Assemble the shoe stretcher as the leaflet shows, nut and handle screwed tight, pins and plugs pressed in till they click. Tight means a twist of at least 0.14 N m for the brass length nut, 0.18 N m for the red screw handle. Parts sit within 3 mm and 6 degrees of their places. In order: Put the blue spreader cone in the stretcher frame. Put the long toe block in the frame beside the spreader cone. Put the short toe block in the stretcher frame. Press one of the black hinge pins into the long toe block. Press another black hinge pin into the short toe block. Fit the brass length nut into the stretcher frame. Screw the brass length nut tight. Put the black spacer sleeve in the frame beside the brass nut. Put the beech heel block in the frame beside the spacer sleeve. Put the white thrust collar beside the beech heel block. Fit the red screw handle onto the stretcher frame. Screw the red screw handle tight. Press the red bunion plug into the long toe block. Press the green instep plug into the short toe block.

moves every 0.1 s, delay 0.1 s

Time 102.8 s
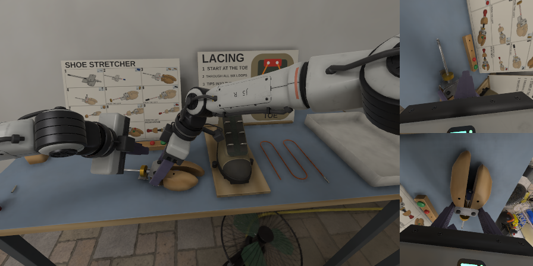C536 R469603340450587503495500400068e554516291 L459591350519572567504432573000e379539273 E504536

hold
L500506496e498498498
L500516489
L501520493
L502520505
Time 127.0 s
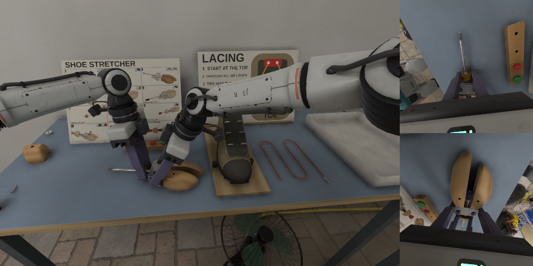C536 R469603340450587503495500400068e554517291 L460604340514598484505515599033e402537293 E504536

L500500500507500500500
L500500500507500499500
hold
hold
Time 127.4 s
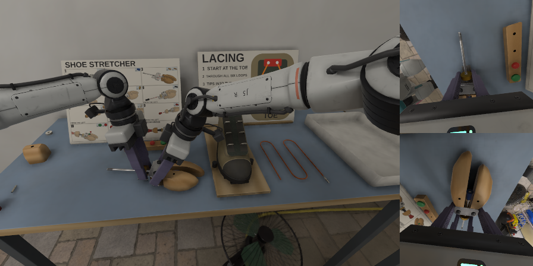C536 R469603340451587503495501400068e554517291 L460604340515599491505508600033e399536291 E504536

L500500501507500500500
L500500501513500499500
L500500501514500499500
L500500501511500500500
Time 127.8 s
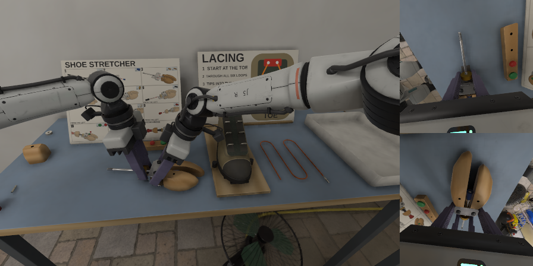C536 R469603340450587503495501400068e554517291 L460604340515599502505498600033e394536288 E504536

L500500501508501500500
hold
hold
R501501500497501500516 L500500501503500500510
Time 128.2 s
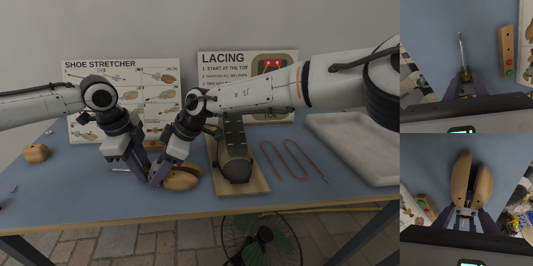C536 R469603340451587504495502400068e554516291 L460604340516598510505489599033e392536286 E504536

hold
hold
hold
R499497499
